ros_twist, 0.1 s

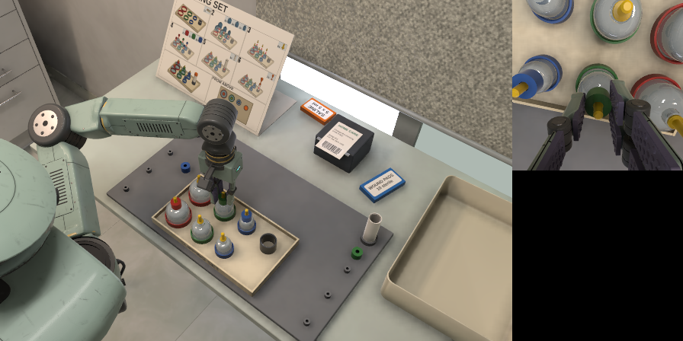R 588 -40 97, 0 0 -100, -18 98 0, 23. Base. Camera 59 -514 1044, 52 37 -77, 59 -81 0

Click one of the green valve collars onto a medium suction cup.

twist: {linear: {x: 0.000, y: 0.000, z: 0.000}, angular: {x: 0.00, y: 0.00, z: 0.00}}
gripper: {position: 0.013}
cmd_vel: {linear: {x: 0.000, y: 0.000}, angular: {z: 0.00}}
